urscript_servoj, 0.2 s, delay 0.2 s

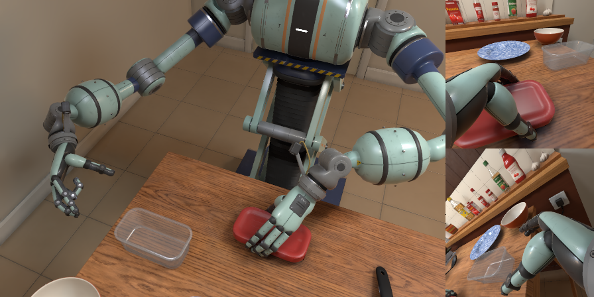R joints 51 33 -14 57 94 -63 19, 724 -294 91, 7 94 -33, 99 -10 -7, 96, tips 15 -13 123, 24 106 124, 7 107 126, -10 40 66. L joints 77 44 -86 104 46 -44 83, 620 74 20, 9 -51 -86, -99 1 -11, 93, tips 15 5 125, 22 -103 124, 4 -102 126, -12 -101 121. Torso joints 296. Camera 1111 190 778, -65 -28 -71, -40 92 0
servoj([0.8980, 0.5831, -0.2505, 0.9871, 1.6323, -1.0959, 0.3402]) # right
rq_move(0) # right
set_thumb([0.015, -0.013, 0.123]) # right
set_index([0.024, 0.106, 0.124]) # right
set_middle([0.007, 0.107, 0.126]) # right
set_ring([-0.010, 0.040, 0.066]) # right
servoj([1.3400, 0.7638, -1.4972, 1.8144, 0.8028, -0.7630, 1.4545]) # left
rq_move(9) # left
set_thumb([0.015, 0.005, 0.125]) # left
set_index([0.022, -0.103, 0.124]) # left
set_middle([0.004, -0.102, 0.126]) # left
set_ring([-0.012, -0.101, 0.121]) # left
set_torso([0.296])

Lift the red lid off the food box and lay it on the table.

servoj([0.8992, 0.5826, -0.2508, 0.9847, 1.6322, -1.0963, 0.3392]) # right
set_thumb([0.016, -0.012, 0.123]) # right
set_ring([-0.010, 0.041, 0.067]) # right
servoj([1.3325, 0.7616, -1.4986, 1.8120, 0.7903, -0.7612, 1.4605]) # left
rq_move(16) # left
set_thumb([0.014, 0.006, 0.124]) # left
set_index([0.022, -0.104, 0.124]) # left
set_middle([0.004, -0.103, 0.126]) # left
set_ring([-0.012, -0.103, 0.121]) # left
